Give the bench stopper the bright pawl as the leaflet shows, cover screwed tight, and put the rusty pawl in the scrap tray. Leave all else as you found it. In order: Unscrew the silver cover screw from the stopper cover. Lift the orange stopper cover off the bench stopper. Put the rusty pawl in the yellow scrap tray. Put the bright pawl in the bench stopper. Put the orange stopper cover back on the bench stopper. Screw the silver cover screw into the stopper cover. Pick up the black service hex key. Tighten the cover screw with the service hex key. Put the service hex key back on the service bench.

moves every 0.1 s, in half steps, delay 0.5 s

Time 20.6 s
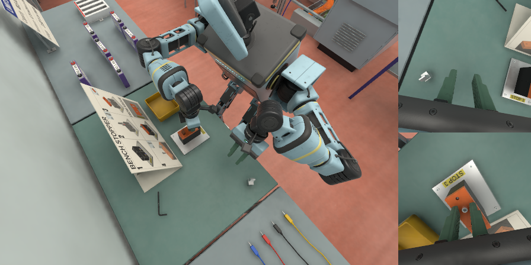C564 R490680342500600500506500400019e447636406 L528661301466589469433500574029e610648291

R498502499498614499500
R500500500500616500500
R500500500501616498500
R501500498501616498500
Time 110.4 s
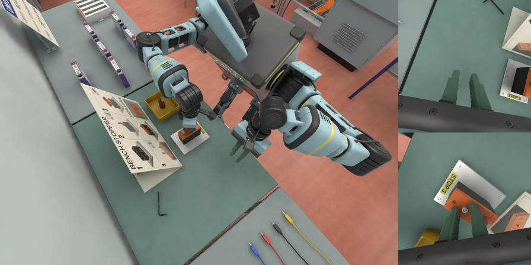C564 R490680343500600500514500401019e447631407 L528656300466589469433500574020e618631295

R500500500502384501500
R500500500500392500500
R500498500500432500500
R500500500500478500481
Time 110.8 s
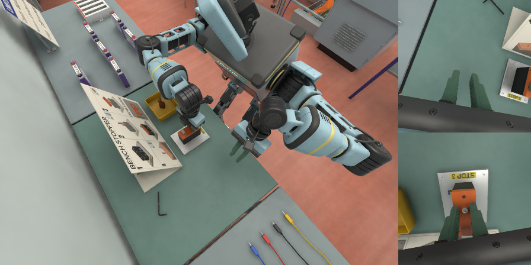C564 R490680343500600499590500457019e447635406 L528656300466589469433500574020e618631295

hold
hold
R500502500500500500500
R500502500500508500500
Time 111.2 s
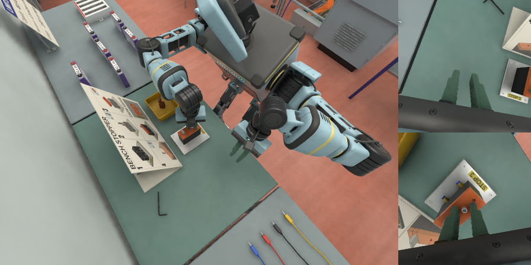C564 R490680343500600500598500517019e447637406 L528656300466589469433500574020e618631295

R500502500500548500500
R500502500500592500500
R500502500500612500500
R500502500500616500500e502482504
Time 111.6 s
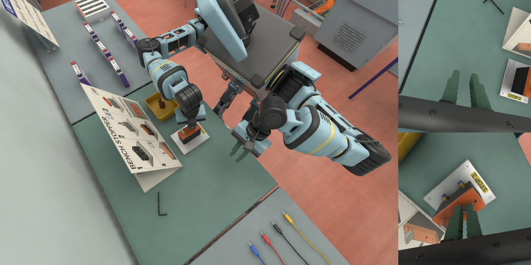C564 R490680343500600500598500518008e447637406 L528656301466589469433500574020e618631295

R500502500500614500500
R500502500500614500500
R500502500498616499500
R500502500498616499500
